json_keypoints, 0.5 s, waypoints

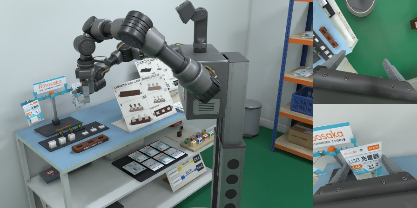R 714 -439 1033, 63 -67 -38, -70 -71 9, 93. L 545 204 1232, 0 0 -100, 0 100 0, 110. Base. Camera 312 1495 1703, -3 -93 -38, -100 4 -2
{"right": {"points": [638.1, -358.3, 1079.1, 753.4, -399.2, 1027.9, 674.3, -479.0, 1037.9]}, "left": {"points": [545.2, 204.0, 1351.7, 545.2, 269.0, 1231.7, 545.2, 139.0, 1231.7]}, "base": [0.0, 0.0, 0.000]}

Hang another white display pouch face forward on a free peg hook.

{"right": {"points": [700.5, -311.6, 999.2, 818.1, -358.3, 963.7, 742.8, -433.7, 975.2]}, "left": {"points": [545.2, 204.1, 1351.8, 545.1, 269.1, 1231.7, 545.1, 139.1, 1231.8]}}
